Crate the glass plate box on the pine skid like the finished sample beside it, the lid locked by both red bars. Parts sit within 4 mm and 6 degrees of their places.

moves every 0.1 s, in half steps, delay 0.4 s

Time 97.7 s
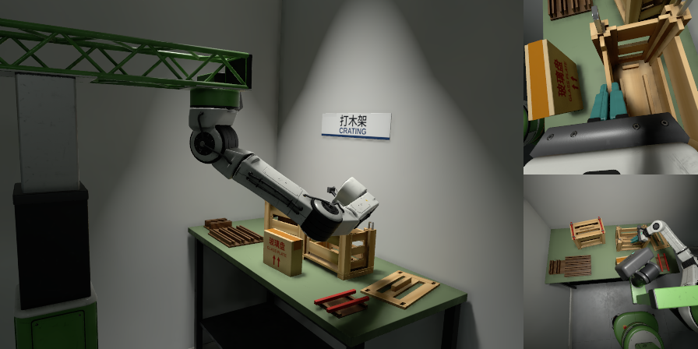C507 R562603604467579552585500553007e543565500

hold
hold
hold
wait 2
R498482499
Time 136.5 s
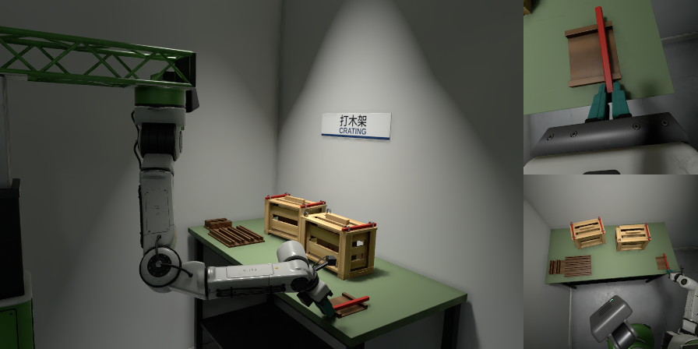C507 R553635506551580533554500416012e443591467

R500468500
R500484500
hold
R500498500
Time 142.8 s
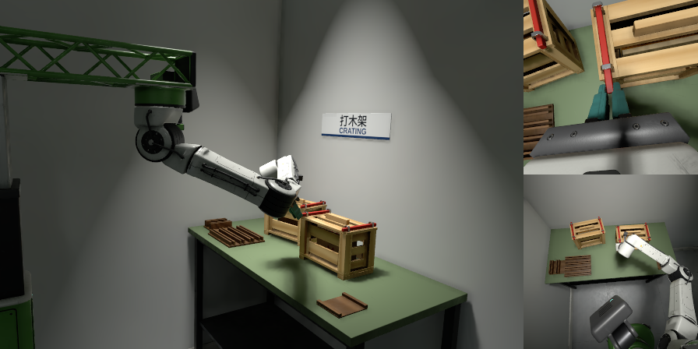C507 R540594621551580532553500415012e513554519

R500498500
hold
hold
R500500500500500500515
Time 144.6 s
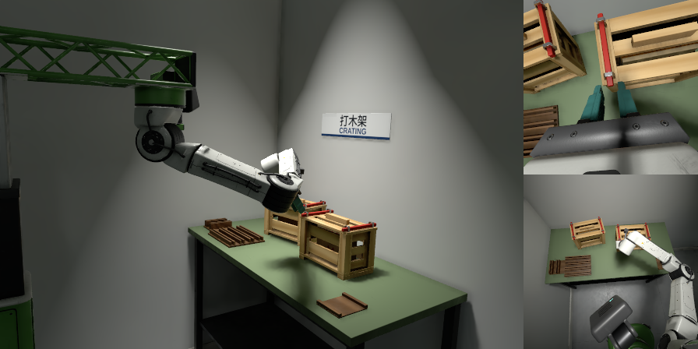C507 R540586620551580532553500415030e514551520

R478464479
R485480488
hold
hold
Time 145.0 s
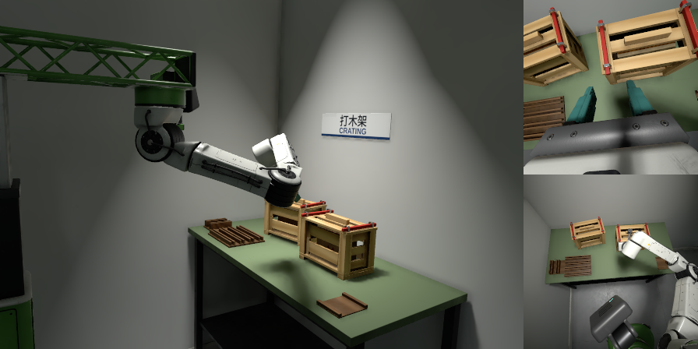C507 R532572613551580533553500415059e516545515

hold
hold
hold
hold
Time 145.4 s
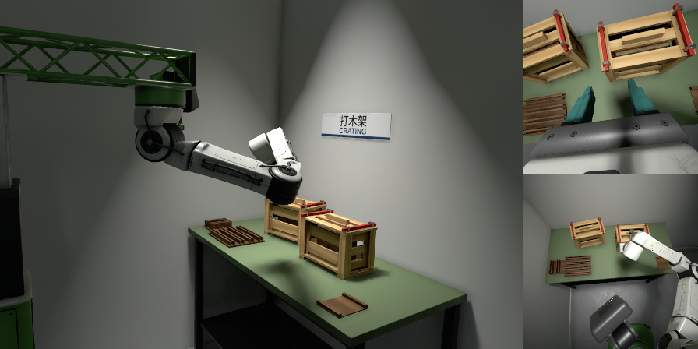C507 R530569611551580533553500415060e517543513

hold
hold
hold
hold
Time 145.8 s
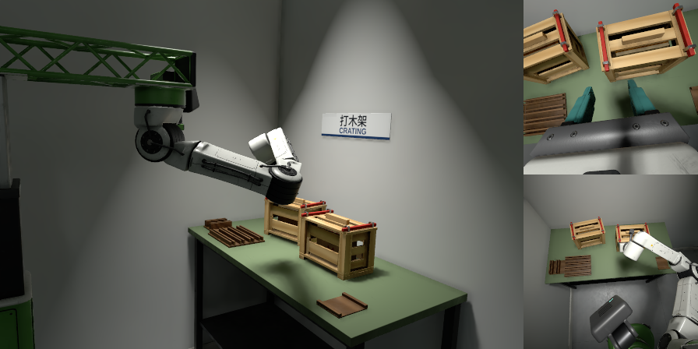C507 R530569611551580533553500415060e517543513

hold
hold
hold
hold
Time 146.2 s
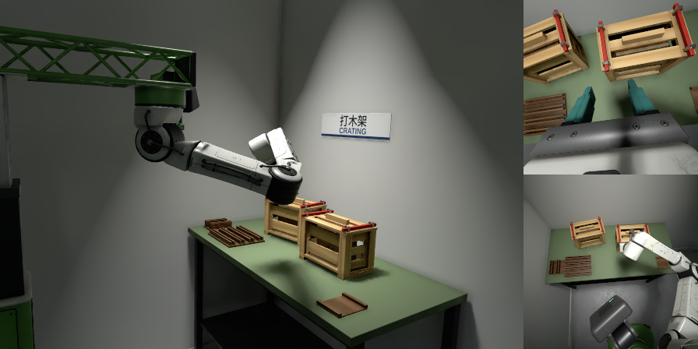C507 R530569611551580533553500415060e517543513

done
